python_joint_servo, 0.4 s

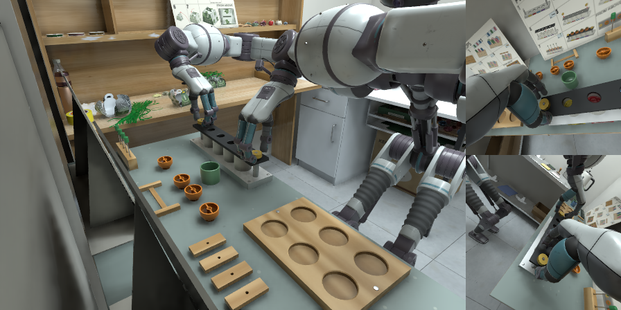R joints -36 91 79 111 127 -83 -68, 544 -440 92, 0 0 -100, 0 100 0, 45, tips 22 25 153, 34 91 154, 9 91 155. L joints 142 12 -95 122 70 -100 121, 573 -145 92, 1 0 -100, -98 -22 -1, 45, tips 22 -25 153, 34 -91 155, 9 -91 154. Torso joints 266. Camera 1020 336 408, -55 -71 -45, -79 62 -2
right.servo_j([-0.620, 1.594, 1.387, 1.933, 2.222, -1.440, -1.191])
right.gripper.move(0.045)
right.move_thumb(0.022, 0.025, 0.153)
right.move_index(0.034, 0.091, 0.154)
right.move_middle(0.009, 0.091, 0.155)
left.servo_j([2.483, 0.209, -1.657, 2.135, 1.225, -1.754, 2.116])
left.gripper.move(0.045)
left.move_thumb(0.022, -0.025, 0.153)
left.move_index(0.034, -0.091, 0.155)
left.move_middle(0.009, -0.091, 0.154)
torso.move(0.266)

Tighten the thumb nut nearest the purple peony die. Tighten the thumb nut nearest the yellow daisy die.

right.servo_j([-0.620, 1.595, 1.386, 1.933, 2.222, -1.440, -1.191])
right.gripper.move(0.041)
right.move_thumb(0.022, 0.028, 0.153)
right.move_index(0.034, 0.089, 0.154)
right.move_middle(0.010, 0.088, 0.155)
left.servo_j([2.484, 0.209, -1.656, 2.136, 1.226, -1.754, 2.116])
left.gripper.move(0.042)
left.move_thumb(0.022, -0.027, 0.153)
left.move_index(0.034, -0.088, 0.155)
left.move_middle(0.009, -0.088, 0.154)
